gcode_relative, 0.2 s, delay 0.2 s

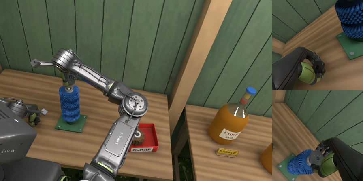R 517 7 1050, 3 -4 -100, 95 30 2, 44, tips 16 22 124, 21 81 125, 4 83 125, -12 74 121, -28 78 109. L 453 167 805, 0 0 -100, -98 -22 0, 24, tips 14 -26 124, 26 -66 126, 4 -66 125, -10 -43 56, -22 -42 51. Base. Camera -165 -291 1674, 75 -1 -66, 12 -98 15

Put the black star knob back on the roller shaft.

T1 G91 G1 X0.6 Y-0.4 Z-12.8 A0.0 B0.0 C0.0 S29.1
T2 G91 G1 X0.0 Y0.0 Z0.0 A0.0 B0.0 C0.0 S9.2
